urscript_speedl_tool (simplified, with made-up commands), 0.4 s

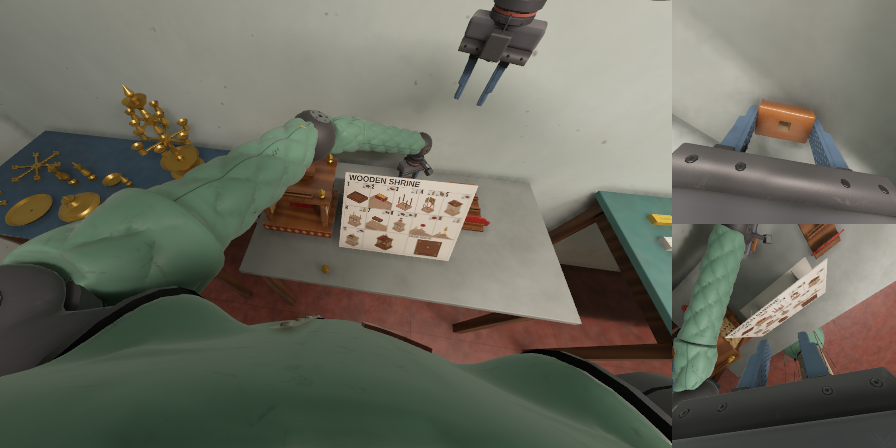R 278 262 467, 0 100 0, 85 0 -52, 36. L 322 795 706, 0 100 0, -94 0 -35, 61. Base. Head 9 59. Camera 1591, 0 86 51, 100 1 0

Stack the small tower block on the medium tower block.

right: speedl(in_tool([0.000, 0.000, 0.000, 0.00, 0.00, 0.00]), a=5)
right: rq_move(172)
left: speedl(in_tool([0.000, 0.000, -0.020, 0.00, 0.00, 0.00]), a=5)
left: rq_move(137)
set_base([0.000, 0.000, 0.000])
set_head([0.00, 0.00])
